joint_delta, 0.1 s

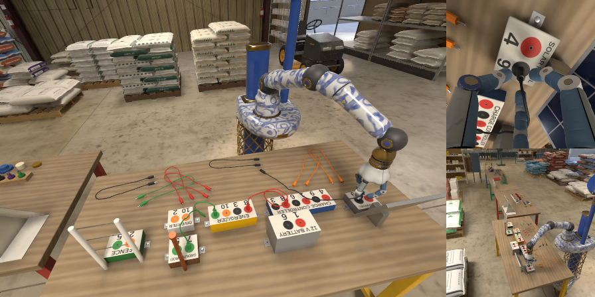R joints -11 64 17 56 -17 62 34, 644 195 83, -1 0 -100, 99 -12 -1, 31, tips 0 -22 147, 19 11 147, -22 13 146. Torso joints 581. Base. Camera 1080 -382 714, -80 9 -60, 15 99 -6

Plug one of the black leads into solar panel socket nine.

R500489501499503511499499t500499500i501500500m501499500 B500500500
